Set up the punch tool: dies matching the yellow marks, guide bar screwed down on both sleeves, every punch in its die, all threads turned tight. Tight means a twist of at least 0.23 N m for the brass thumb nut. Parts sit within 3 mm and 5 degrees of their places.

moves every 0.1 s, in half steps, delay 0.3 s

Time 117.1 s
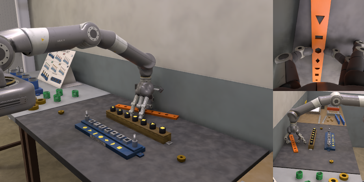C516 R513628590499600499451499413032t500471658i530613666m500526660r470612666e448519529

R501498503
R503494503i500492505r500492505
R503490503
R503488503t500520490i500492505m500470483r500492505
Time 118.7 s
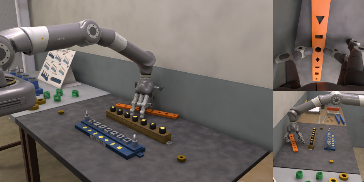C516 R514626590500600499451499413030t500472660i530597675m500525662r470599675e448516529

R500488500
R501484498
R499482497
R499476497i500498501r500498500
R497468497
R492444488
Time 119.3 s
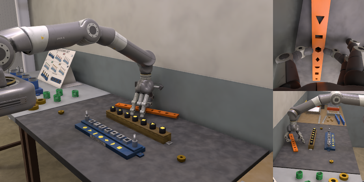C516 R514624590500600500451499413030t500472660i530596675m500525662r470599675e448515529

R485432474500498500500r500497501
R481436465500488500500
R478454462500476500500
R479466464499468502500
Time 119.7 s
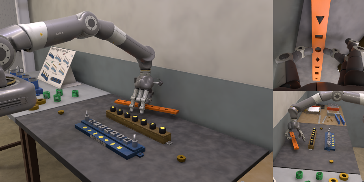C516 R512615588500600500452500412030t500471660i530594676m500525662r470597675e446503528

R480472467499466502500
R482476466500464500500e500454476
R482478466500464500500e501456472
R481480463500464500500e502460475
